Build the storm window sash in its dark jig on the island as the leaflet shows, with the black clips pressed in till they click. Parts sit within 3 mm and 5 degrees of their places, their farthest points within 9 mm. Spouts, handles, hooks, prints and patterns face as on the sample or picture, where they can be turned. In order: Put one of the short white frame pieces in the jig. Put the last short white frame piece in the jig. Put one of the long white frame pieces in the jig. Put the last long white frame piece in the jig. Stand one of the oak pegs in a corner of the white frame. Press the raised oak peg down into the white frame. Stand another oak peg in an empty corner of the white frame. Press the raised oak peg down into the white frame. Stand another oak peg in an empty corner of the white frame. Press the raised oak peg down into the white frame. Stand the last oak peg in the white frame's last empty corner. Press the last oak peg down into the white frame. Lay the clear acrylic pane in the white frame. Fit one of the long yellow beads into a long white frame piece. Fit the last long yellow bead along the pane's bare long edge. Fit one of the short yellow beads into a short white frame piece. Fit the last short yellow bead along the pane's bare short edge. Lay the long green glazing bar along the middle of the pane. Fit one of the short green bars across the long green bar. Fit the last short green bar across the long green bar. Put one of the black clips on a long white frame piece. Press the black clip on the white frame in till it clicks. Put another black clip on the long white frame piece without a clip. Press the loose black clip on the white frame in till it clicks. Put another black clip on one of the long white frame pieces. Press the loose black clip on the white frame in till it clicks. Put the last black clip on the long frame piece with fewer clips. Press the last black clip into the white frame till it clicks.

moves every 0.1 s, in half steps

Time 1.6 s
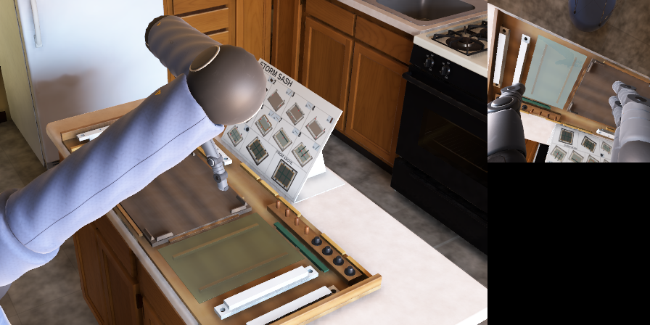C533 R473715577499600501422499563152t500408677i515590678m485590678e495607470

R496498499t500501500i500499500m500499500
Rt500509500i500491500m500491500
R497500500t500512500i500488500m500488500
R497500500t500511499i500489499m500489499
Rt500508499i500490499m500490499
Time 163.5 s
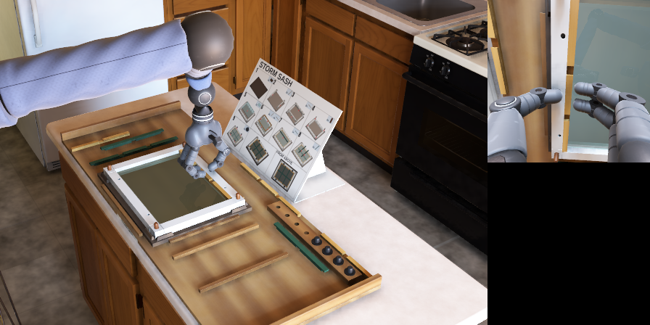C533 R476771657501600502415502447018t500478659i515518660m485519660e481628563

R500438503498516499500t500498500i500504500m500504500
R504450505500524497500t500489501i500513500m500512500
R505472506498532496500t500484504i500520507m500520507
R508490506498536496500t500482512i500521516m500521516
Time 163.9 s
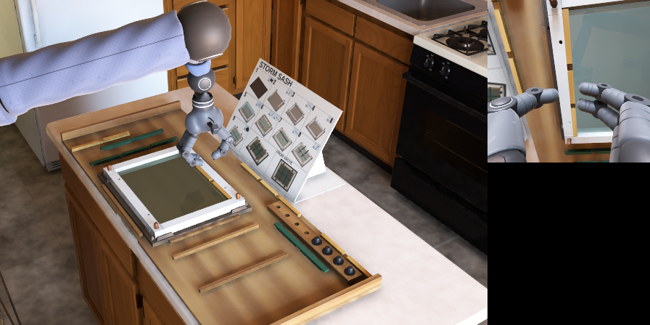C533 R477760658503600501407503463038t500469661i515529662m485529662e480623562

R509496509498536496500t500483516
R507498508498536496500i500508508m500507508
R505496506499536494500i500505504m500505504
R504498508499536494500e498510516
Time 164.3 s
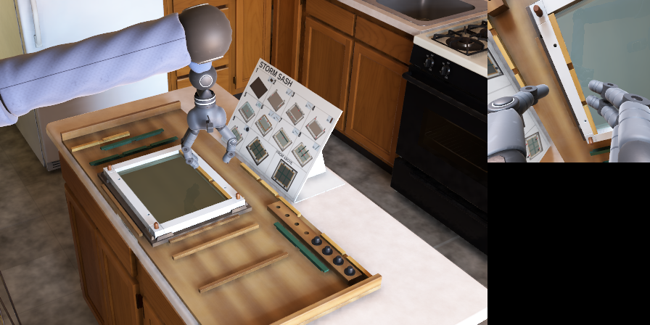C533 R480760659506600499401506491071t500452677i515546677m485545677e480625564

R505498506498536496500i500502501e497510520
R505498506498536496500t500499499e498510516
R507498508499536494500e499516514
R507496508499534494500e499516514
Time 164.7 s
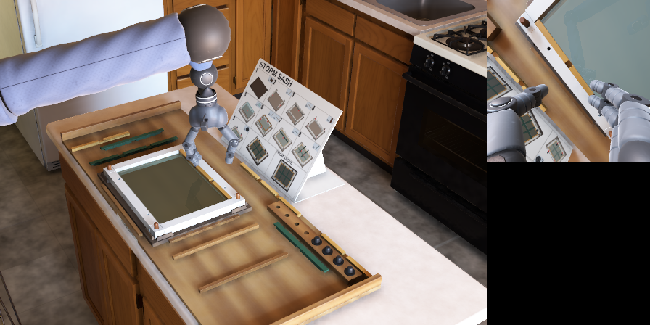C533 R481760661508600496402508515074t500451677i515548678m485548678e479627567

R507496508498534496500e498514516
R505498506498536496500e497514518
R505498506498536496500
R507496508498536496500
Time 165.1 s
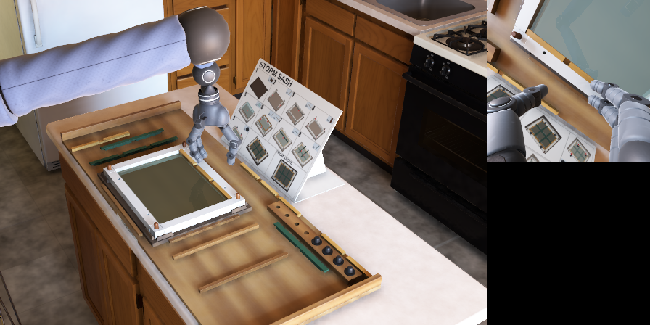C533 R484760662509599492411511545075t500451676i515548678m485548678e479629571

R507498508498536496500
R507498508498536496500e488492533
R505496506498536496500e485480534
R506494509498536496500e491500526
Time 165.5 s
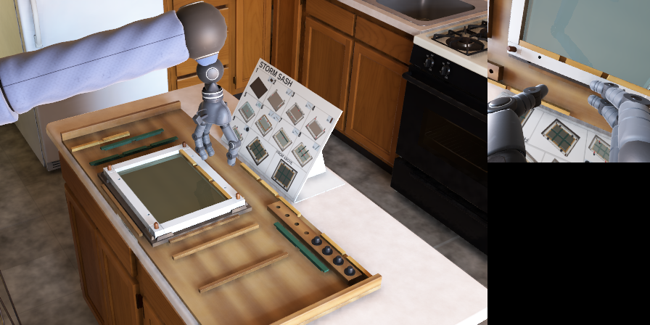C533 R486760664508599488428514568075t500451676i515548678m485548678e477627576

R507498508497536498500e495518524
R508498506497536498500e492510528
R508498506497534498500e486494532
R507496508497534498500e488498531
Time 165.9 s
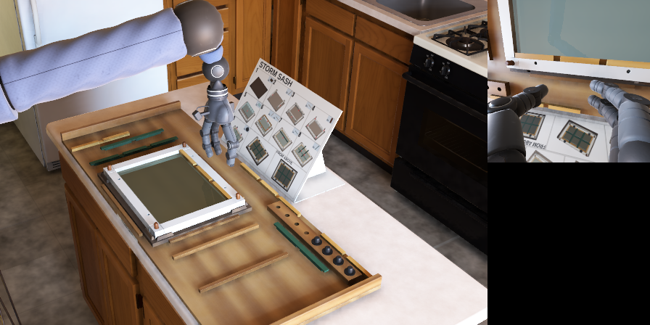C533 R488760665506599484449517585075t500451676i515548678m485548678e475627581

R507496508497536498500e492512524
R506498505497536498500
R507498508497536498500e490510527
R507496508496536499500e484498535
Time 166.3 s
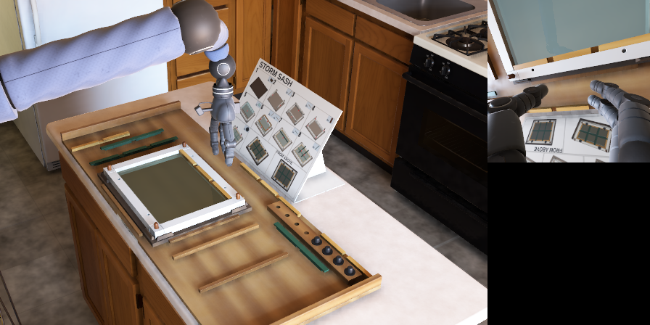C533 R490760666502598480475519595075t500451676i515548678m485548678e473629586

R507494508496536499500e488506531
R507496508496536499500e493522522
R508500506496536499500e490516527
R508498506496536499500e486504529
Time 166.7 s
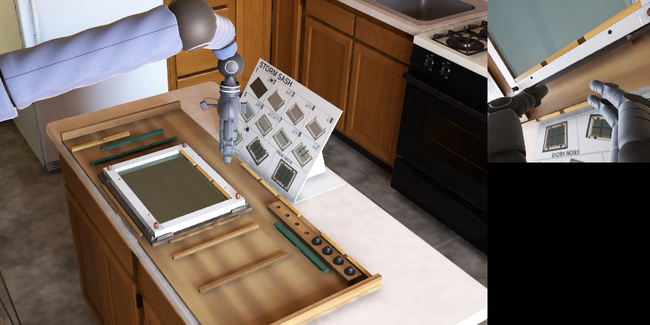C533 R492760668495597477503523597075t500451676i515548678m485548678e471630591

R507496508497534500500e489510525
R507496508497534500500e491514523
R508496506496536499500e487510528
R507496508496536499500e489516525
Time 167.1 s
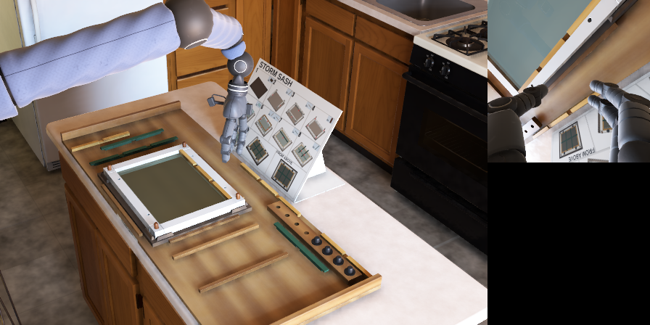C533 R494760669489597477526525593075t500451676i515548678m485548678e469630595

R506498505497536500500e496528519
R506498505497536500500e493524522
R508498506496536499500e488514526
R507498508496536499500e489518525
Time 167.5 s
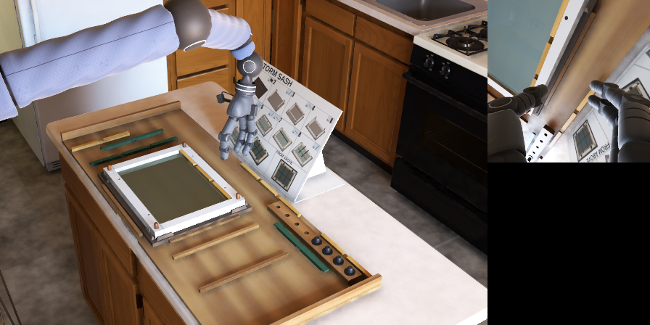C533 R497760671482596478554529579075t500451676i515548678m485548678e468632598

R505498506497536500500
R506498505496536502500e497528510
R509500501496534502500e493518517
R506514505497530500500e492528521
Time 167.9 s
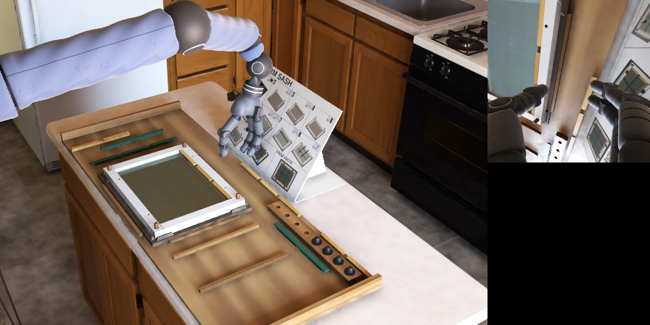C533 R499760672475595481573532561075t500451676i515548678m485548678e468635599

R504528505497526500500e497540515
R499532502498516499500
R497526500
R497510500
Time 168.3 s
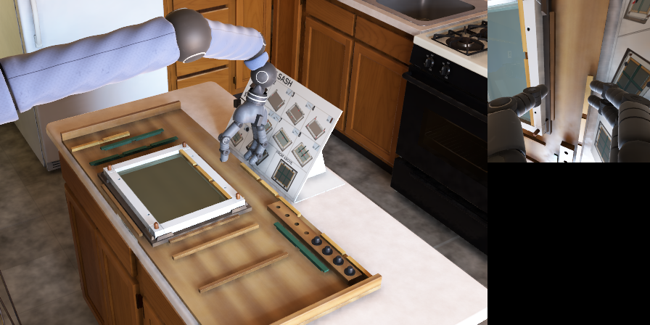C533 R500766673472595483580533551075t500451676i515548678m485548678e468641600

hold
hold
hold
hold
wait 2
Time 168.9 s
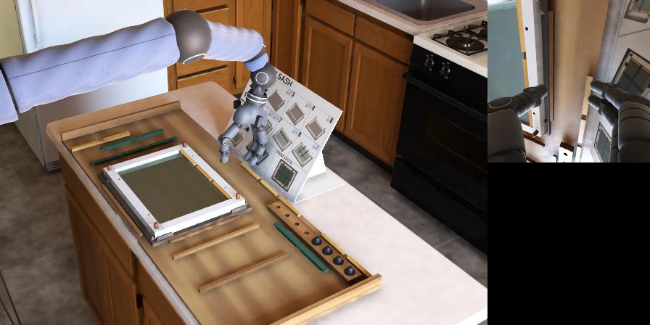C533 R500767673473595483580532551075t500451676i515548678m485548678e468641600

R496504499
R496512499
R497514500502500501500
R497512500
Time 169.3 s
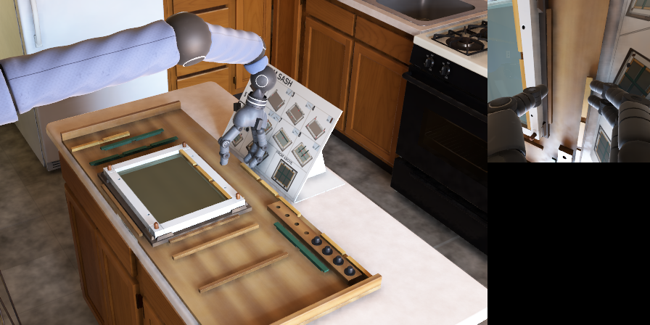C533 R500770673472595483580532551075t500451676i515548678m485548678e468643600

R496506499
R492500497
R486498492
R479498487
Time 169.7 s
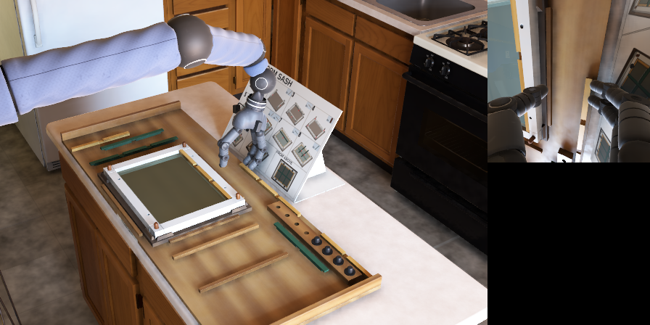C533 R499771672472595484580532551075t500451676i515548678m485548678e469644599

R475496484m500499500
R472496484
R475498487
R478498489
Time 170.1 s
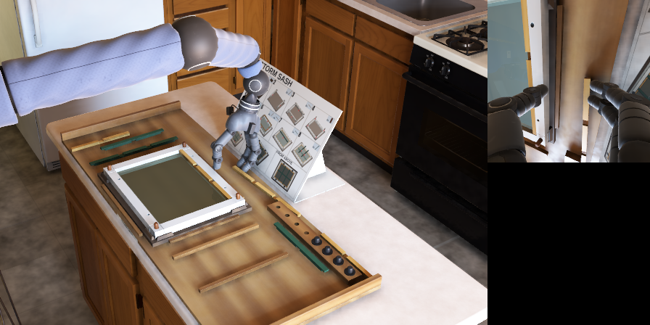C533 R494771669472595484580532551074t500451676i515548678m485548678e472642592

hold
R494498498
R496498499
hold
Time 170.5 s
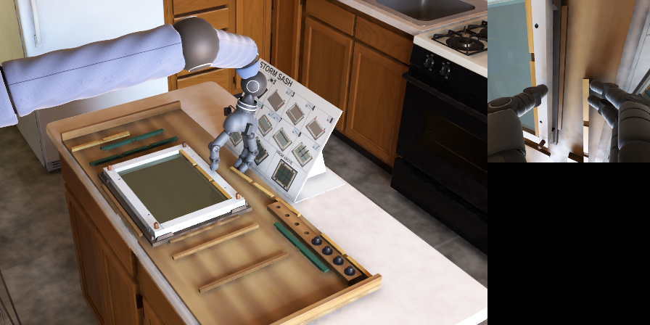C533 R493771668472595484580532551074t500451676i515548678m485547678e473642591

hold
hold
hold
R497498498
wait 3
